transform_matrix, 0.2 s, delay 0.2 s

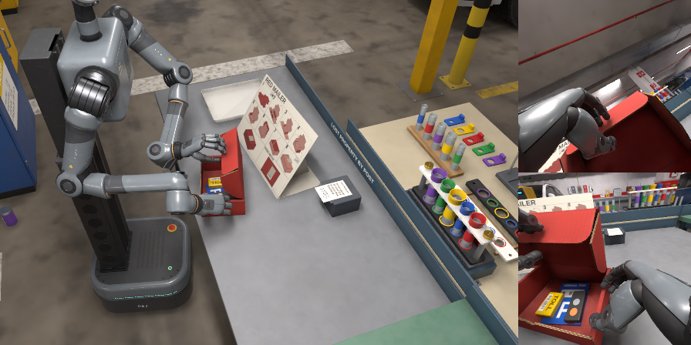R 396 -283 89, 1 64 -77, 99 -10 -8, 51, tips 20 14 124, 27 80 124, 6 82 125, -16 84 121. L 424 -160 195, 89 -8 -45, -45 1 -89, 30, tips 17 -23 123, 26 -71 124, 6 -68 124, -15 -71 121. Base. Camera 460 -1392 1353, 6 70 -71, 100 -8 0
right matrix: 0.129 0.992 0.007 0.396 0.763 -0.104 0.638 -0.283 0.633 -0.077 -0.770 0.089; gripper: 0.051; thumb: 0.020 0.014 0.124; index: 0.027 0.080 0.124; middle: 0.006 0.082 0.125; ring: -0.016 0.084 0.121
left matrix: -0.077 -0.455 0.887 0.424 -0.996 0.006 -0.084 -0.160 0.033 -0.891 -0.454 0.195; gripper: 0.030; thumb: 0.017 -0.023 0.123; index: 0.026 -0.071 0.124; middle: 0.006 -0.068 0.124; ring: -0.015 -0.071 0.121
base: 0.000 0.000 0.000

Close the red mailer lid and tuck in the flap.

right matrix: 0.131 0.991 0.002 0.396 0.766 -0.102 0.635 -0.283 0.630 -0.081 -0.773 0.084; gripper: 0.054; thumb: 0.017 0.012 0.124; index: 0.026 0.082 0.124; ring: -0.016 0.083 0.121
left matrix: -0.075 -0.511 0.856 0.424 -0.996 0.006 -0.084 -0.161 0.038 -0.859 -0.510 0.202; gripper: 0.048; thumb: 0.017 -0.012 0.123; index: 0.027 -0.081 0.124; middle: 0.006 -0.081 0.124; ring: -0.016 -0.081 0.121
